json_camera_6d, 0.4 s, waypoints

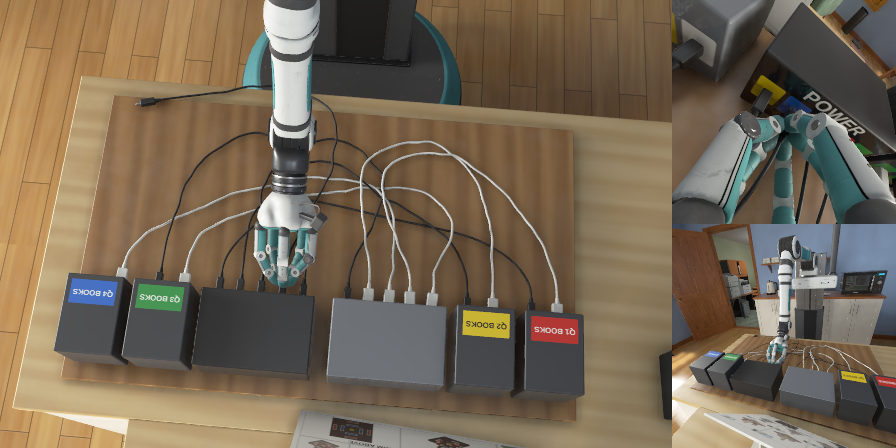R -89 91 1397, -7 98 20, -94 -13 32, 7, tips 0 -11 147, 11 -4 147, 7 10 146, -7 8 145, -11 -3 146. Base. Camera 1412, 0 -31 -95
{"arm": {"position": [-0.089, 0.091, 1.397], "rotation": [-0.339, 0.167, -0.926, -0.938, -0.132, 0.320], "gripper": 0.007, "thumb": [0.000, -0.011, 0.147], "index": [0.011, -0.004, 0.147], "middle": [0.007, 0.010, 0.146], "ring": [-0.007, 0.008, 0.145], "little": [-0.011, -0.003, 0.146]}, "base": [0.000, 0.000, 0.000]}

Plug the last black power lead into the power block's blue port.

{"arm": {"position": [-0.089, 0.100, 1.392], "rotation": [-0.338, 0.165, -0.927, -0.939, -0.130, 0.319], "gripper": 0.000, "thumb": [0.000, 0.005, 0.137], "index": [-0.011, 0.004, 0.132], "middle": [-0.006, -0.008, 0.132], "ring": [0.006, -0.008, 0.132], "little": [0.010, 0.003, 0.132]}, "base": [0.000, 0.000, 0.000]}
